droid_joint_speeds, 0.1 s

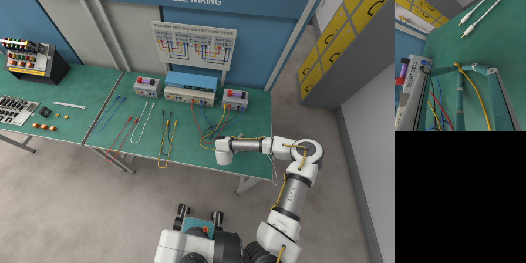R joints 106 24 -125 109 -141 85 125, 651 -168 13, 73 -36 -59, -53 26 -81, 12, tips 0 -12 200, 11 5 199, -11 5 199. Torso joints 279. Base. Camera 125 8 986, 47 10 -88, 20 -98 0

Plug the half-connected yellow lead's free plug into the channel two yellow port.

[0.00, 0.00, 0.00, 0.00, 0.00, 0.00, 0.00, 0.97, 0.000, 0.020, -0.010, -0.015, -0.007, -0.015, 0.009, -0.006, -0.017, 0.000, 0.000, 0.000, 0.00]
